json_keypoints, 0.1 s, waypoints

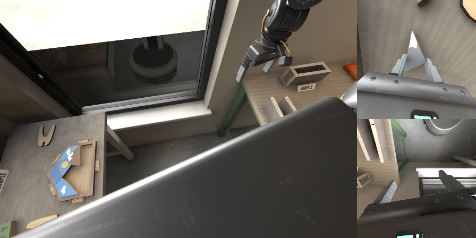R 390 -449 327, 0 0 -100, 0 100 0, 110. L 132 628 34, 0 0 -100, -14 -99 0, 48. Base. Camera 110 -25 777, 43 -19 -88, -40 -92 0
{"right": {"points": [390.5, -449.0, 447.0, 390.3, -514.0, 327.0, 390.4, -384.0, 326.9]}, "left": {"points": [131.5, 628.3, 153.6, 126.9, 594.6, 33.6, 136.2, 661.6, 33.5]}, "base": [0.0, 0.0, 0.000]}

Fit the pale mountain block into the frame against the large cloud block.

{"right": {"points": [390.1, -449.4, 447.1, 390.0, -514.4, 327.1, 390.1, -384.4, 327.0]}, "left": {"points": [145.8, 611.4, 190.1, 141.6, 582.1, 70.2, 150.1, 640.3, 70.1]}}
